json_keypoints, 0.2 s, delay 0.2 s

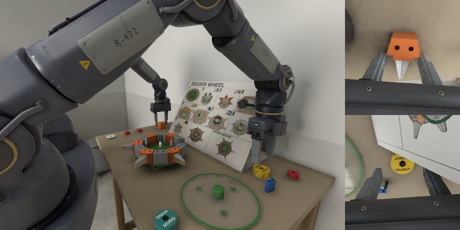R 620 -235 64, 0 0 -100, 100 5 0, 65. L 557 344 28, 0 0 -100, -100 10 0, 50. Base. Camera 175 -487 300, 47 85 -24, 87 -49 -2
{"right": {"points": [619.9, -234.9, 183.7, 577.5, -237.6, 63.7, 662.1, -233.0, 63.6]}, "left": {"points": [557.0, 343.5, 147.7, 522.0, 347.2, 27.8, 591.4, 340.3, 27.6]}, "base": [0.0, 0.0, 0.000]}

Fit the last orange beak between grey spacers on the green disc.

{"right": {"points": [619.9, -234.7, 183.6, 577.4, -237.4, 63.6, 662.1, -232.8, 63.5]}, "left": {"points": [556.5, 344.0, 147.9, 546.8, 344.4, 27.9, 566.7, 342.5, 28.0]}}
